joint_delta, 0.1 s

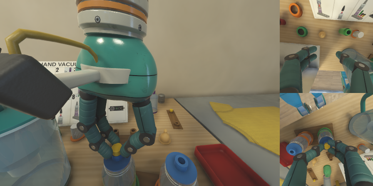R joints 108 37 -88 122 91 -70 38, 312 15 934, 3 7 -100, 36 93 8, 8, tips 0 -14 145, 12 11 147, -12 11 147. L joints 109 86 -105 104 -76 72 -54, 450 361 965, 0 1 -100, 1 -100 -1, 50, tips 0 34 145, 12 -33 147, -12 -33 147. Torso joints 471. Base. Head -5 21. Camera 200 -9 1062, 93 -9 -35, -10 -100 0

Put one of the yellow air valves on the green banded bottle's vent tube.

R499499499500499500500503t500498500i500502500m500502500 L500500500500500500500501t500500500i500500500m500500500 B500500500
